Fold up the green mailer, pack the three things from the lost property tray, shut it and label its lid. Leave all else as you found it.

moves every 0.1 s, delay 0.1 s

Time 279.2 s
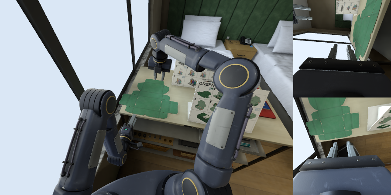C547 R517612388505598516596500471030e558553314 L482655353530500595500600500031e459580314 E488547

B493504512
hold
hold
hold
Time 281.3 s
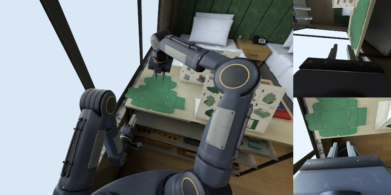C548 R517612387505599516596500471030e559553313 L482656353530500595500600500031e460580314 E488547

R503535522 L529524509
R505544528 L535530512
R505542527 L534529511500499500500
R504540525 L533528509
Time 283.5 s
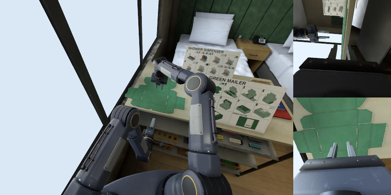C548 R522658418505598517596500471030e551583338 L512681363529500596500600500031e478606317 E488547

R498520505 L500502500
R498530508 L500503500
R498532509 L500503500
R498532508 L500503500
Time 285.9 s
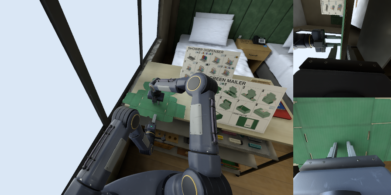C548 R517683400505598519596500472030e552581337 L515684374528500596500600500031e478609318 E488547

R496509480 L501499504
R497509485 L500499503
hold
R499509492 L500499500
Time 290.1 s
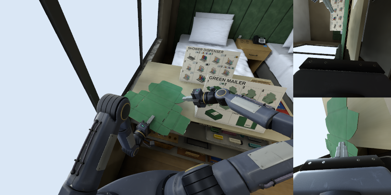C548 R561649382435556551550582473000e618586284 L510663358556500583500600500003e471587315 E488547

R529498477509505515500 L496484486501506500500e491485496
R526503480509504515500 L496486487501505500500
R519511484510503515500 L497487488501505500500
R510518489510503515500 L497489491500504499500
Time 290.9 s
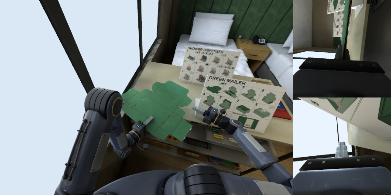C547 R573659373426506567505600497000e625636257 L508654350566500575500600500003e465576311 E488547

R474501521505499507500
R474498521
R474498521
R476498519500501500500
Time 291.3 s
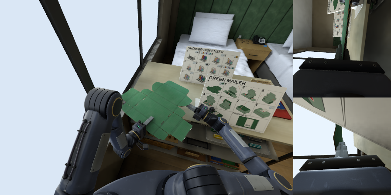C547 R560659384425495566496600503000e621650270 L508654350566500575500600500003e465576311 E488547

R485498511
hold
hold
hold
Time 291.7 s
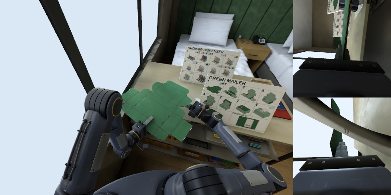C547 R557659387425495566496600503000e620651273 L508654350566500575500600500003e465576311 E488547

R499495499
R499490499500499500500
R499482498500497499500
R498475497499494498500
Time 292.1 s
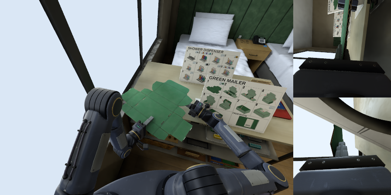C547 R557656387425495565496600503000e621649273 L508654350566500575500600500003e465576311 E488547

R495469494499492498500e507473508
R492467491499492498500e506474506
R488468486499492498500
R483471483499492499500 L500502500
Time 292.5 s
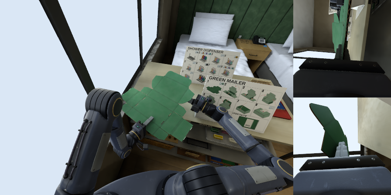C548 R554642383417499555500600501000e624635276 L508654350566498575502600501003e465577312 E488547

R481483485498494499500 L502507506499499502500
R480495489498494498500 L506514513499497501500
R480510495498493497500 L509521520499496501500
R483522501498493497500 L511525525500495501500
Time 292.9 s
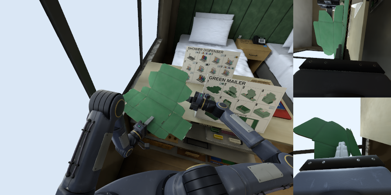C547 R546639380412503547502600498000e625629279 L510661355564500577500600500003e468583314 E488547

R486529505497493495500 L511525526500495500500
R490533508495493493500 L511524525500495500500
R493533510492494489500 L509523522500495500500
R494534512490495486500 L508524521500495500500
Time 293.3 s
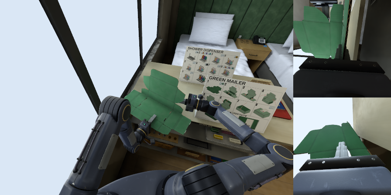C548 R542651383409513539510599492000e623629286 L514671365559499581500600500003e470592317 E488547

R495531512490498484500 L507521519500496500500
R496529510491500483500 L507518517499497500500
R496526508491501483500 L506514514500497500500
R496524506491502483500e487473522 L505511512500497500500
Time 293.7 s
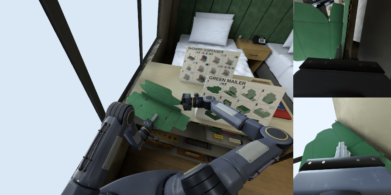C548 R540665389415542532536590477000e618614300 L518681374554500584500600500003e474604319 E488547

R496520503492502483500e485469520 L505507508
R496518500493502482500e482464520 L504504506501499499500
R496515498493503482500e479462519 L502501502
R495512496493503482500e475460518 L500500500
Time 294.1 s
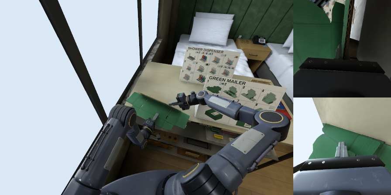C548 R539672389430565529556575465000e610599308 L519684377552500586500600500003e475607319 E488547

R495510495493503482500e470459518
R494511493494503482500e467463518
R494514492495503482500e464468518
R493517492495503483500e462474519
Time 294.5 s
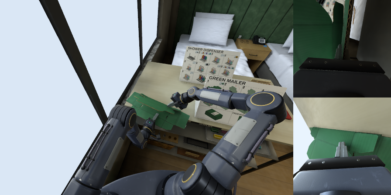C547 R538674389449582527570557458000e600585314 L519684377552500586500600500003e475608319 E488547

R493520490494502487500e471487517
R494523487494500492500e482500515
R495523488e491506511
R496519488496499500500 L501499501500500500500
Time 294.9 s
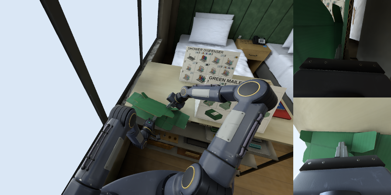C547 R537677389464589526577545454000e589577319 L519684377552500585500600500003e475608320 E488547

R496508488497498506500 L499499500500501500500
R496496487498498512500 L496499498500502500500
R493490485499500513500 L491499496500504500500
R490488485500502511500 L487498495500505500500
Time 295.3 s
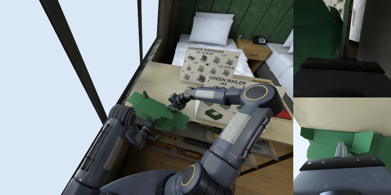C548 R536675385452584526569555453000e596580314 L517684375557499582500600500003e473607319 E488547

R489488485500503510500 L484498493500505500500
R491487485500503510500 L483499492500506500500
R496484488501502512500 L484500492500507500500
R501481492502500515500 L485500492500506500500
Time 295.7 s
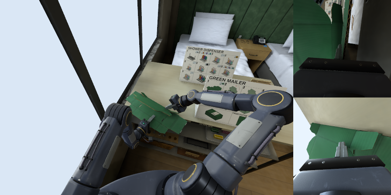C548 R533670381442576529560564451000e601580310 L512684372564499577501600501003e470606320 E488547

R509482498501496515500 L489499494500504500500
R517486504500493513500 L493499496500503500500
R525493509499493511500
R531499511499495508500e512533498 L498500498
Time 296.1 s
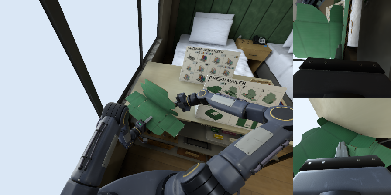C548 R540663382425561524547576456000e613595302 L508684371569500573500600500003e467606321 E488547

R536503508502502501500
R538508503506510493500
R531519502506513490500
R523529504505513490500 L499499499500500500500
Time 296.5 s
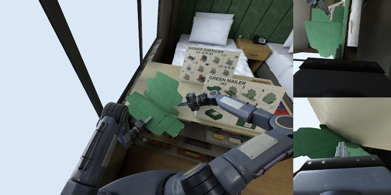C548 R555666384429563533547576456000e616597297 L508684370569500573500600500003e467606321 E488547

R512520504504508493500
R504507501
hold
hold
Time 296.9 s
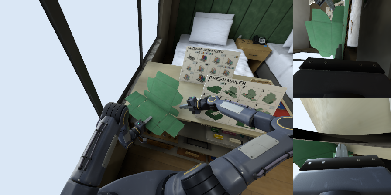C548 R559674386438566542549575454000e617597295 L508684370569500573500600500003e467606321 E488547

hold
hold
hold
R498499499
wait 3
R491495499500496504500 L499499497
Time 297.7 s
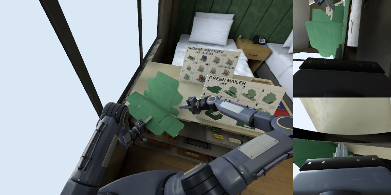C548 R559674386438566542549575454000e617597296 L508684370569500573500600500003e467606321 E488547

R483493499500492509500 L498499494
R479496497500491511500 L497499491
R477498494501490510500 L497499489
R476500493501490510500 L497499488
